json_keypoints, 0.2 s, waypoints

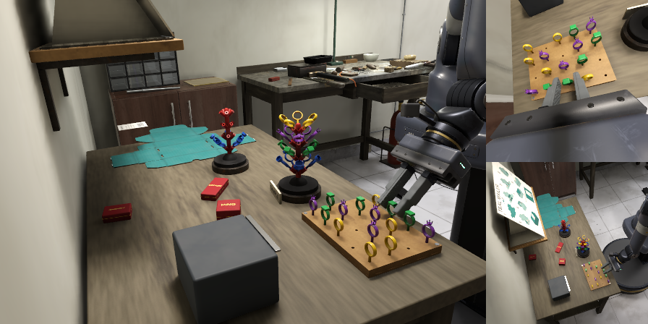R 451 167 843, 70 -7 -71, -10 -100 0, 27. Base. Camera 918 552 1151, -41 -84 -36, -89 46 -6
{"arm": {"points": [367.5, 174.9, 928.3, 453.6, 190.2, 842.8, 449.0, 143.3, 842.7]}, "base": [0.0, 0.0, 0.000]}

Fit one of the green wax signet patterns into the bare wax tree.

{"arm": {"points": [367.8, 174.7, 927.8, 453.4, 186.5, 842.2, 449.5, 146.6, 842.2]}}
